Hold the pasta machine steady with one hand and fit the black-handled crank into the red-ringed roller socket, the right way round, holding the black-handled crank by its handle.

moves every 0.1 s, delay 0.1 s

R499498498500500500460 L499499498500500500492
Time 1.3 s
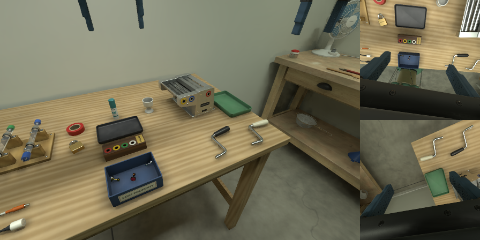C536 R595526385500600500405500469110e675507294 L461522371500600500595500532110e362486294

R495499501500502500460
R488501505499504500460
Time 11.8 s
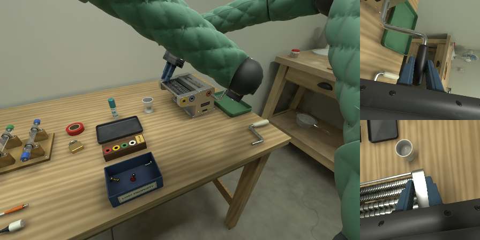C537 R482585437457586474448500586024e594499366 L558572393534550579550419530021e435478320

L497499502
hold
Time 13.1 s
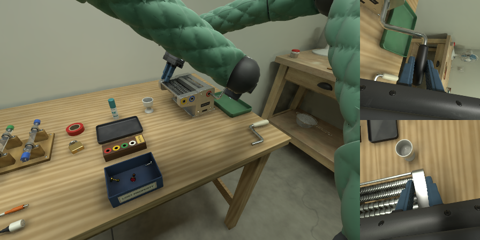C537 R482585437457586474448500586024e594499366 L557572394535550579550419530021e434478320

L497498502
L497498502
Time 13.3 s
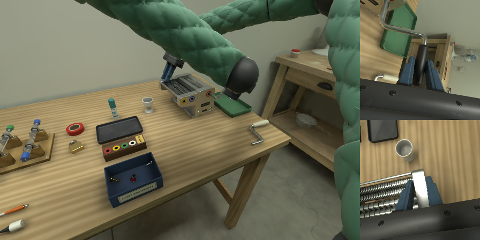C537 R482585437457586474448500586024e594499366 L557572395535550579550419530021e433479321

L497498503
L496498503
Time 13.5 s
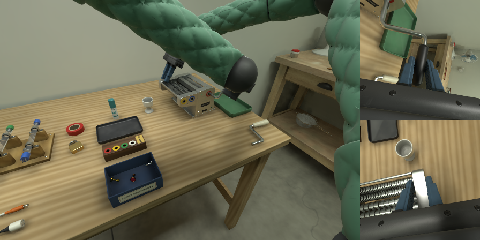C537 R482585437457586474448500586024e594499366 L556572395535550579550419530021e433479321

L496498503
L496498504501500501500
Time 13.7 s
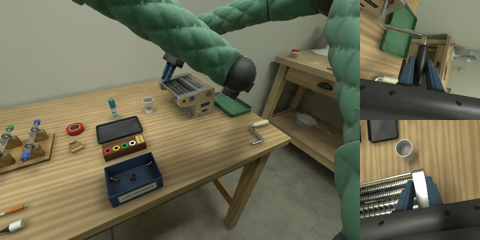C537 R482585437457586474448500586024e594499366 L555572396535551579550419530022e432479321

L496499503
hold
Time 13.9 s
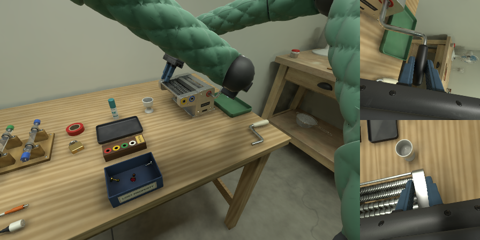C537 R482585437457586474448500586024e594499366 L555572397534551579550419530021e432479321

hold
hold
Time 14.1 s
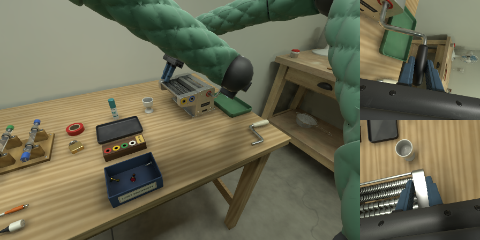C537 R482585437457586474448500586024e594499366 L555572398535550579550419530021e432480321

L498498501
L497498503
L496498504e502504503
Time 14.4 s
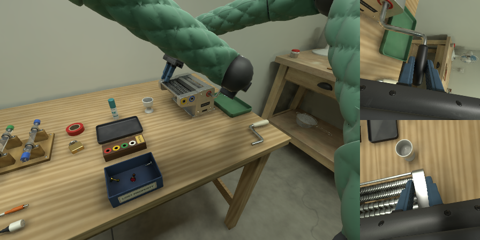C537 R482585437457586474448500586024e594499366 L554572398535550579550419530021e432480321

L496498504
L496498504
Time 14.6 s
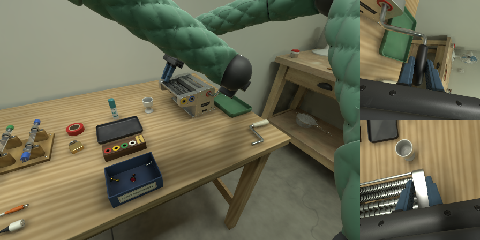C537 R482585437457586474448500586024e594499367 L554572399535550579550419530021e431480321

L496498504
L496498503
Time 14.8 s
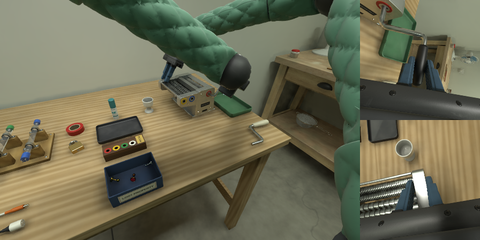C537 R482585437457586474448500586024e593499367 L553572400535551579550419530021e431479321

hold
hold
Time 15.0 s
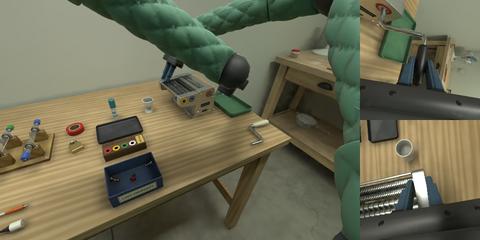C537 R482585437457586474448500586024e594499367 L553572401535551579550419530021e431480321

L498499500
hold
L499499499
L500499498
hold
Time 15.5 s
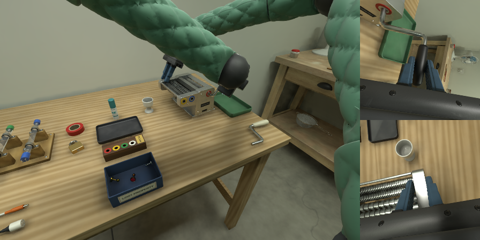C537 R482585437457586474448500586024e593499367 L553572401535550579550419530021e430480321

L499498498
hold
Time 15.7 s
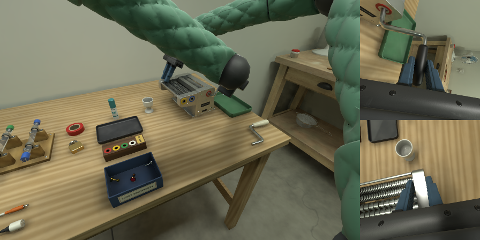C537 R482585437457586474448500586024e594499366 L553572400534550579550419530021e431480321

hold
R499498499500500500518 L499498498500500500523
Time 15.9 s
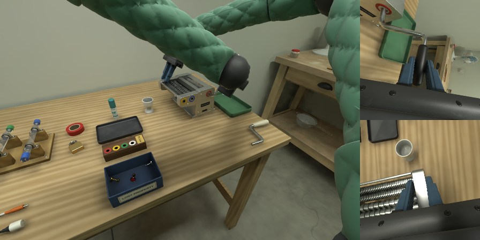C537 R482585437457586474448500586024e594499366 L553572400535550579550419530021e431480321

hold
hold
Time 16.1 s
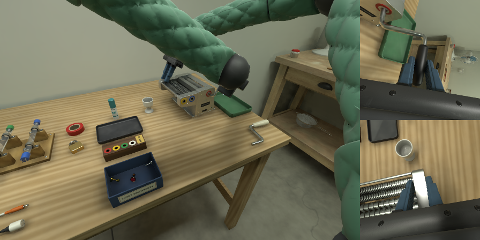C537 R482585437457586474448500586024e594499366 L553572400535550579550419530021e431480321

hold
L500499498
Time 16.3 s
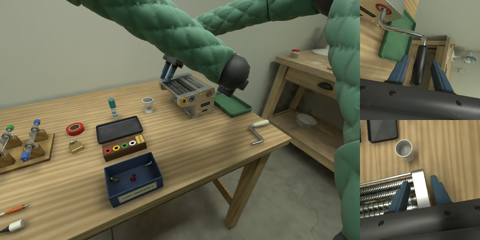C537 R482585437457586474448500586042e594499366 L553572400535550579550419530044e431480321

hold
R500497498 L500498497500499500525
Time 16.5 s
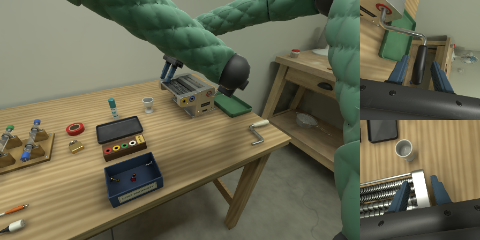C537 R482585437457586474448500586042e594499366 L553572400535550579550419530044e431480321

R500490498 L498495491
R500480499 L498491482500500500524
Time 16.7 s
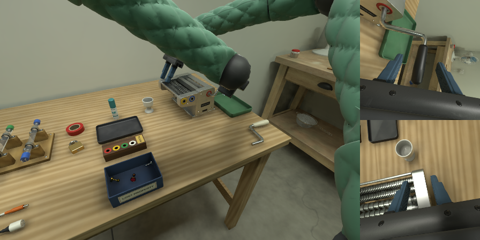C537 R482584436457586474448500586042e594499366 L553572400534550579550419530070e431480321

R502467500 L497486470e496490492
R506459502 L497483462500500500515e497485488
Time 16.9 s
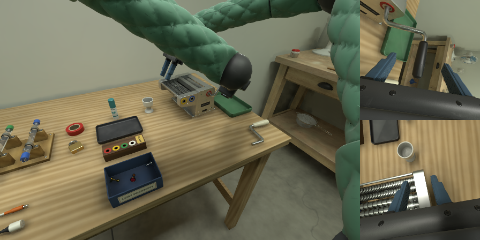C537 R482580437457586474448500586042e594498365 L553570395534550579550419530090e430478320

R510454504 L496482457e496484486
R511459505 L497483460e495487488
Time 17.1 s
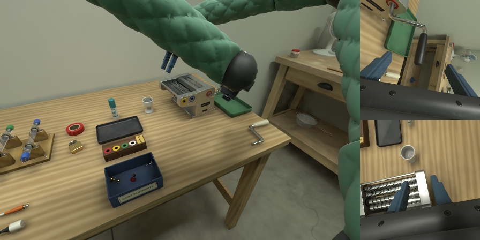C537 R484571438457586474448500586042e595495364 L552567387534550579550419530105e429474316

R508468505 L497486470e496491491
R505477504 L498491479e498495495
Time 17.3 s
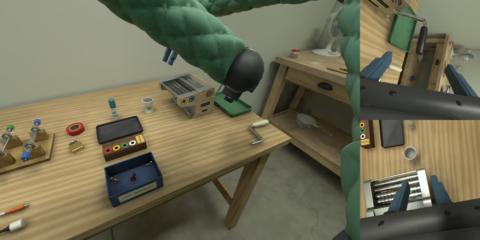C536 R486563439457586474448500586042e596492362 L552563380534550579550419530105e428470313

R502489501 L499495489e500499499
hold
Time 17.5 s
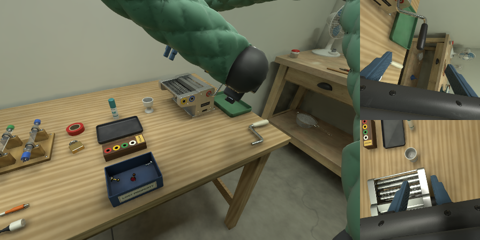C536 R487559440457586474448500586042e596491362 L551562376534551579550419530105e428468311

R500498498
hold
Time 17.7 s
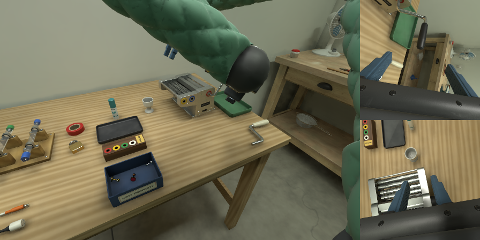C537 R488559440457586474448500586042e596491361 L552562376534551579550419530105e428467310

hold
hold
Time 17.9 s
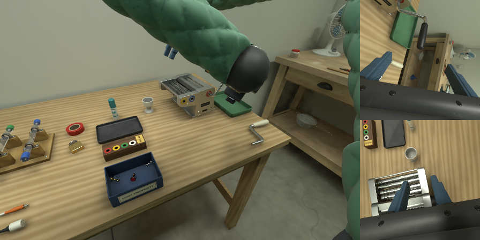C537 R488559440457586474448500586042e596491361 L552562376534551579550419530105e428467310

R499498498
R499498498
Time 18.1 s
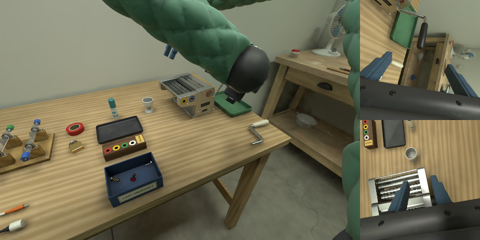C537 R488559440457586474448500586042e596491361 L551562376534551579550419530105e428467310

hold
hold
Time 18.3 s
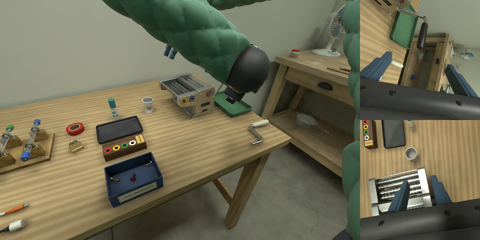C537 R488559440457586474448500586042e596491361 L551562376534551579550419530105e428467310

hold
hold
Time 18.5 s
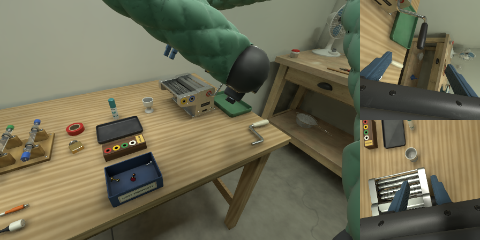C537 R488559440457586474448500586042e596491361 L551562376534551579550419530105e428467310

done
